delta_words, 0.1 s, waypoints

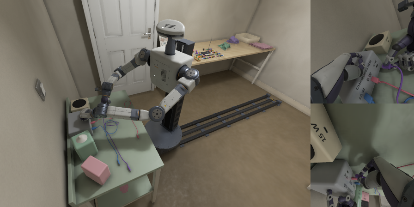R -392 786 747, -32 14 -94, 21 98 7, 0, tips 15 38 124, 16 56 125, 7 45 63, -10 43 56, -22 42 51. L -425 758 666, -28 95 10, 90 30 -31, 0, tips 33 -78 95, 29 -114 119, 5 -40 63, -10 -37 59, -22 -37 54. Base. Camera 1598, 3 66 75, 100 -5 0

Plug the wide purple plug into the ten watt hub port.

R left 9 down 10 away 1 tipaway 0 open 1t502516494i503483493m500499500r500500500l501499501 L down 9 tipright 1t500500499i500505503m500500500r500500500l500500500 B500500500
